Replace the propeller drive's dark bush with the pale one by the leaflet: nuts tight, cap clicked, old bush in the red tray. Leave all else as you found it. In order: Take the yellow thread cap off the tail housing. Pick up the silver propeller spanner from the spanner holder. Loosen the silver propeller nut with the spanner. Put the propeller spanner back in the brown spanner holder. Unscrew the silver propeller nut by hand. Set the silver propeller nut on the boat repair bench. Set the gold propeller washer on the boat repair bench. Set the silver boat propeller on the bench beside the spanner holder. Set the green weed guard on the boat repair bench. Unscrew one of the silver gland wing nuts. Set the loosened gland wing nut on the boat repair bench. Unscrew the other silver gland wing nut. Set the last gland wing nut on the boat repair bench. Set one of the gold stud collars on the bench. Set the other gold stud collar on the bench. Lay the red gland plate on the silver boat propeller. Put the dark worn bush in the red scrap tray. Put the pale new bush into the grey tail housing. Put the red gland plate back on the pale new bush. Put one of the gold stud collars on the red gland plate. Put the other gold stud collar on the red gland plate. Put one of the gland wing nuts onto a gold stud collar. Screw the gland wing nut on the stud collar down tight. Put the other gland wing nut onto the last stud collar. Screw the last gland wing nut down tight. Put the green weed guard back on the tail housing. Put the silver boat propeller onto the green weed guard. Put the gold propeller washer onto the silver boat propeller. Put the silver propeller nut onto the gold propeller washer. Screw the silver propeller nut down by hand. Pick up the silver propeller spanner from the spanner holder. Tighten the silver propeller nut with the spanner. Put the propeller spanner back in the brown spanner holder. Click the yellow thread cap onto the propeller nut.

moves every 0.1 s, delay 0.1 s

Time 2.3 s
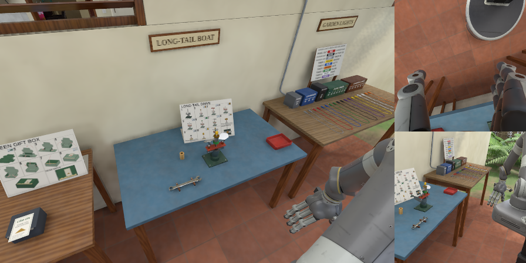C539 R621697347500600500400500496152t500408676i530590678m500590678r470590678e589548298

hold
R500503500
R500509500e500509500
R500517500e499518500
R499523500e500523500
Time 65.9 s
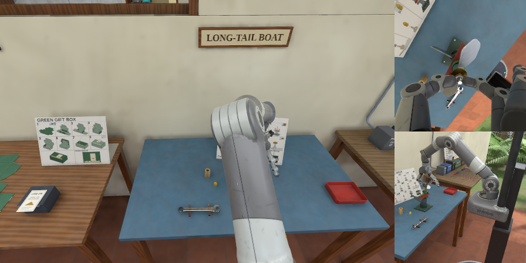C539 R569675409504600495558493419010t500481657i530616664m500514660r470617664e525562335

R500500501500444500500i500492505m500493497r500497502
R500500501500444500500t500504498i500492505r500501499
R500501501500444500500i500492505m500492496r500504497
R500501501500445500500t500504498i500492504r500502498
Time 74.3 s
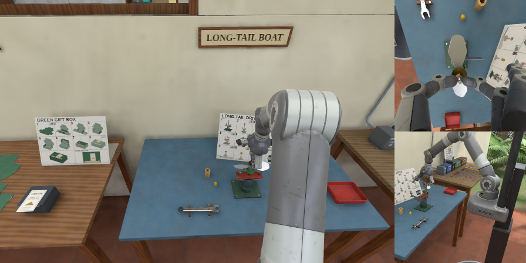C539 R569674410500600507493493599010t500481658i530608669m500514660r470609669e550550324

R499501500500450500500t500504498i500497502m500494497r500496503
R499501500500451501500i500494503m500493497r500494504
R499501500500450500500t500505498i500493504m500493496r500492504
R500501500500450500500i500493504r500494503
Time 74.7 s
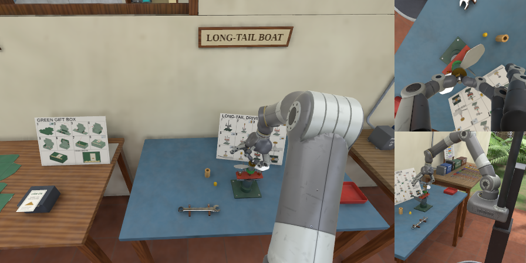C539 R569674410495600505426493566010t500481658i530604671m500514660r470605672e559552324

R500501500500457500500i500493503r500494503
R500501500500476500500i500494503r500495502
hold
hold
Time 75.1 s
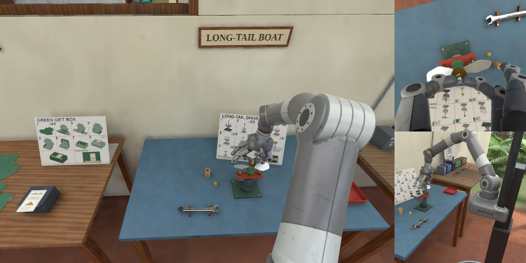C539 R569674409493600502403493521010t500481658i530596675m500514660r470597675e565554324

R500498500
R500493500
R500484500500500500500
R500477499
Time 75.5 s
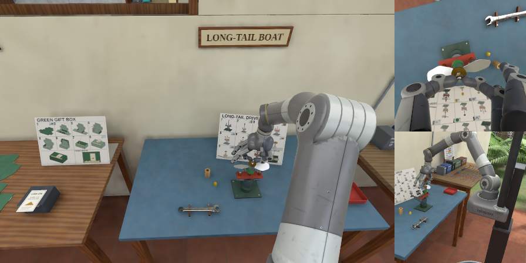C539 R569672409493600502403493522010t500481658i530595676m500514660r470595676e565553323

R500479495500499500500
R501488488499498500500
R501502478499496500500
R501516468500495500500
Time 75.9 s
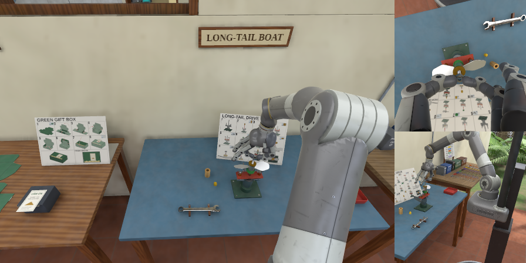C539 R569665406493600501402493520010t500481658i530595676m500514660r470595676e564549319

R501524465500493500500
R501528467500492501500
R502533472500492500500
R501538476500492500500
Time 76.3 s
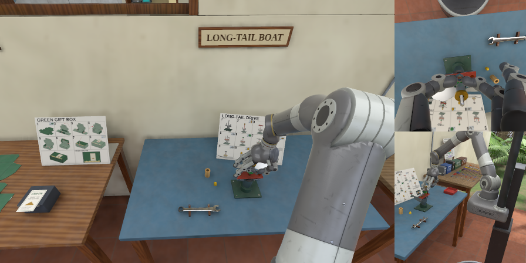C539 R570676391493600501401493509009t500481658i530595676m500514660r470595676e566546313

R500543481499492500500
R500546486499492500500
R501549490500494500500
R501550493
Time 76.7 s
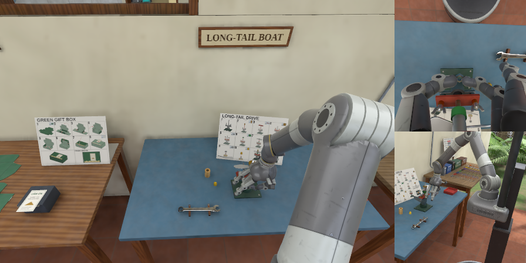C539 R570695384493600499400493497009t500481658i530595676m500514660r470595676e570551318

R500551496501499500500
R500550499
R500544500
R500536500
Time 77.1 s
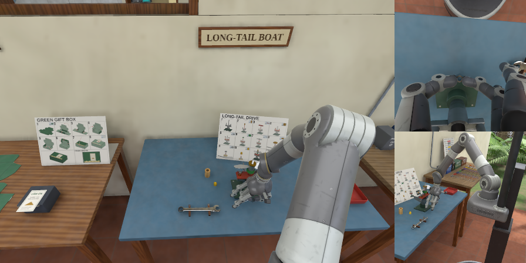C539 R570715382492600499400492495009t500481658i530595676m500514660r470595676e575563329

R500526500
R500518500
R500511500
R500506500
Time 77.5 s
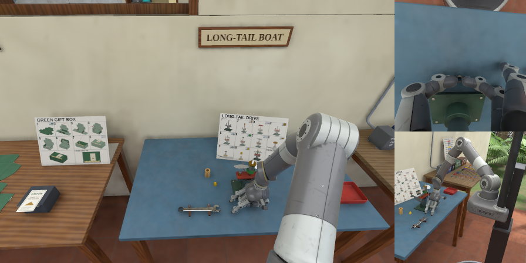C539 R570729382493600500400493495009t500481658i530595676m500514660r470595676e576572335

R500503500
R500503500
hold
hold
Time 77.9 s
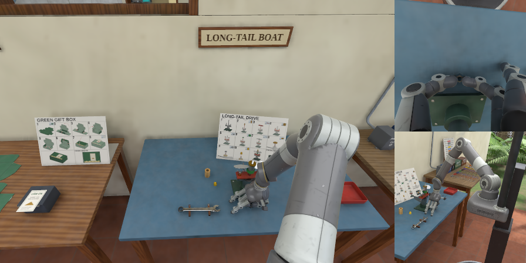C539 R570730382492600500400492495009t500481658i530597675m500514660r470596675e577573336

hold
Rt500502499m500496499
R499501500t500500501i500500501m500499500
Rt500498500i500500501m500502500
R499499500t500497500i500499500m500503500
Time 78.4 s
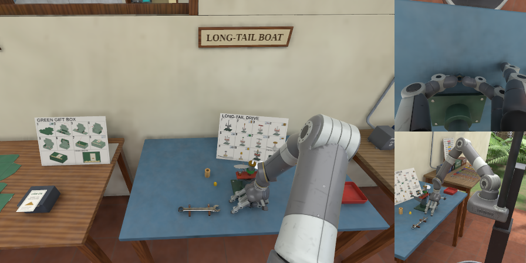C539 R570729382491600500401491495010t500481658i530597676m500514660r470596675e578574336

R500494500t500495500i500502499m500505500
R500487500t500492500i500507496m500509500r500508496
R500476499t500487501i500516490m500514500r500515492
R500465500i500516490r500522487
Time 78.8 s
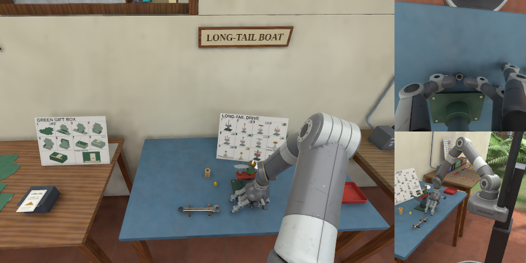C539 R570727382492600500400492495018t500477658i530599675m500519660r470597675e576571334

R500456500i500516489m500508500r500519488
R500450500t500497500i500513490r500514490
R500448499t500499499i500510492r500508494
R500447500499502500500r500504496
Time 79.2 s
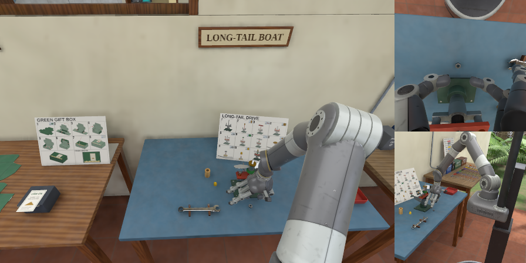C539 R570708382493600501400493495040t500467659i530618663m500530660r470620661e574558325

R500447500499511500500i500504497r500502498
R500448500499521501500r500501498
R500452500499528501500r500503497
R500457503499531501500r500503497
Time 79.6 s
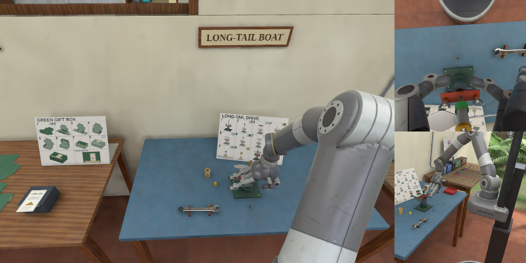C539 R570685382493600502401493511041t500467658i530625657m500531660r470621661e568546312

R499465511499533500500r500503497
R499471520499533500500
R499476527499533500500r500503497
R500480530500533500500r500503497
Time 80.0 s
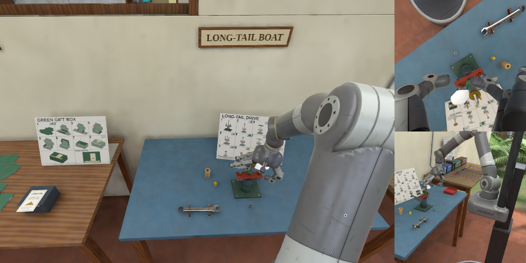C539 R570669387494600504418493557041t500467658i530625657m500531660r470619662e560540306

R500485532500532500500r500503497
R499490533500531500500r500503497
R499499530500526500500
R499509524500522500500
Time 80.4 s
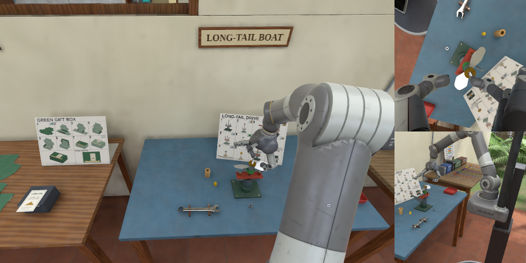C539 R570661401497600506456493590041t500467658i530625657m500531660r470617664e556543313

R499520517501521500500
R499529512501519500500r500506495
R500529506501514500500
R500524502501508500500
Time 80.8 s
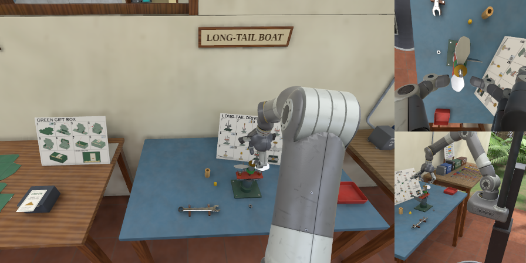C539 R569669409499600506488494599041t500467658i530625657m500531660r470616665e554549322

R500516499r500505496
R500509499r500505496
R500504500r500505496
R500502500r500504496
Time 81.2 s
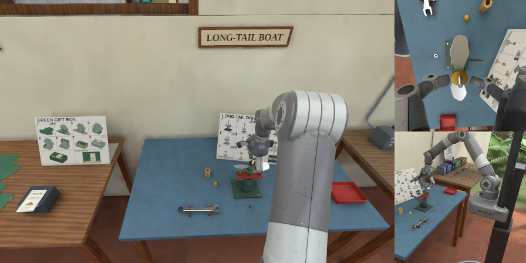C539 R569677410499600507495493600041t500467658i530625657m500531660r470620661e554552325

hold
hold
hold
Rt500506500m500495500
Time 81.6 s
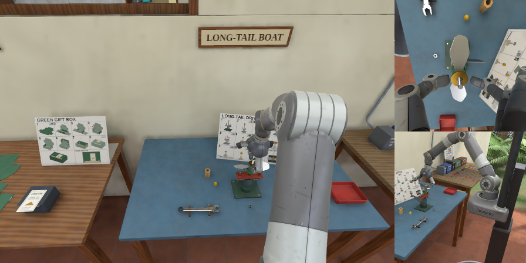C539 R569678410499600507495493600041t500467658i530625657m500531660r470624657e554552325

hold
Rm500495500
Rt500504500m500495500
Rt500498500m500495500
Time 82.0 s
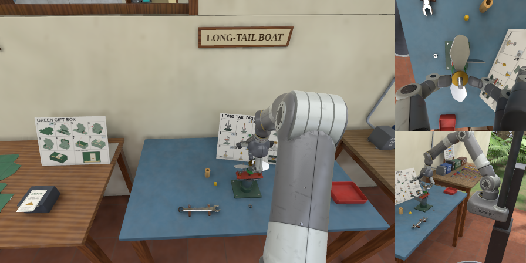C539 R569678410499600507495493600032t500471658i530625657m500526660r470624657e554552325

Rt500499499m500498499
Rt500501498i500497502m500496498r500496504
Rt500503498i500494505r500493506
R500498499t500504499i500493506m500496499r500493506
R500495499i500492506r500492506
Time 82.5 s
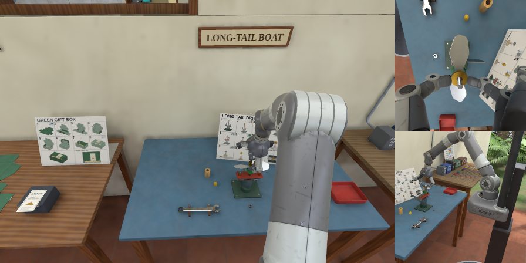C539 R569677410499600507495493600030t500470657i530622659m500524660r470622660e554552325

R500487500t500504499i500492506m500495498r500492506
R500476500t500504499i500492506m500494498r500492506
R501469499500501500500i500492505r500492505
R502468497500503500500i500492505r500492505
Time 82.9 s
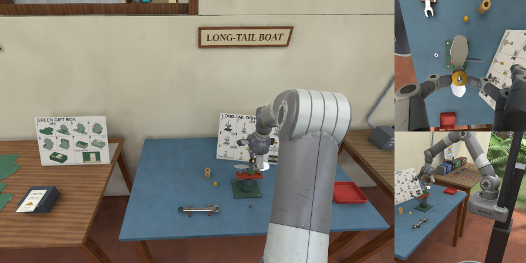C539 R569673409499600507495493600030t500471658i530614666m500524660r470614666e554550322

R506474491500506500500i500492505m500493497r500492505
R512483482499509500500i500492505r500492505
R518493473499512500500i500492504
R522503468500515500500
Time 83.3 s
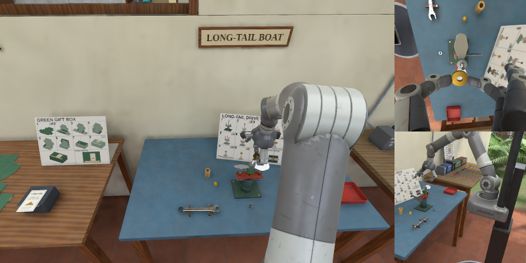C539 R571661406500600508502492600030t500471658i530605672m500524660r470604672e553544316

R522511466500517500500
R522515467500518500500i500496501
R520518470500518500500
R519520471499518500500
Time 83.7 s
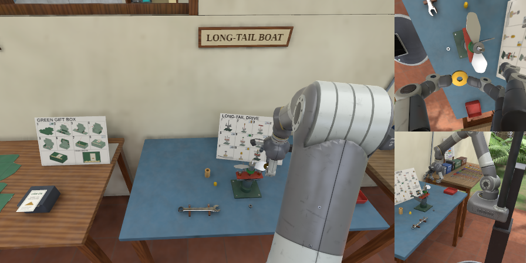C539 R582664391502600508528492596030t500471658i530597675m500524660r470600675e553540309

R515525477499517500500
R509530486500516500500
R505538493500515499500
R501547498500515499500
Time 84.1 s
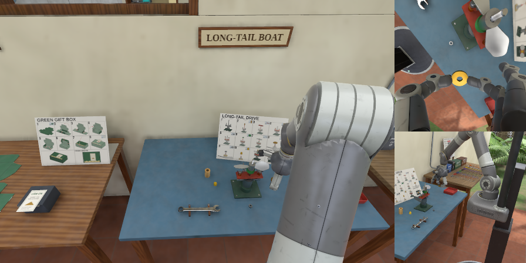C539 R589675381503600506553493585030t500471658i530594676m500524660r470600675e555541310

R499553500500513500500
R500555500
R500555500501502499500
R500555500
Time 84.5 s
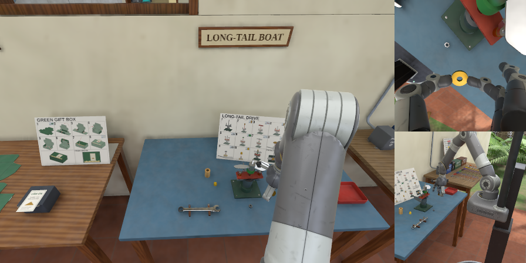C539 R589698380505600505567493574030t500471658i530594676m500524660r470600675e557551323

R499551501
R499546500
R500538500
R500527500
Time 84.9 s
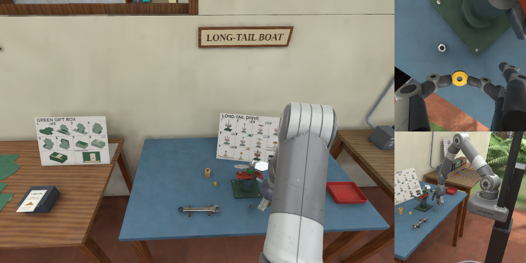C539 R589721380505600505567493573030t500471658i530594676m500524660r470600675e562565336

R499517501
R499510501
R500505500
R500503499
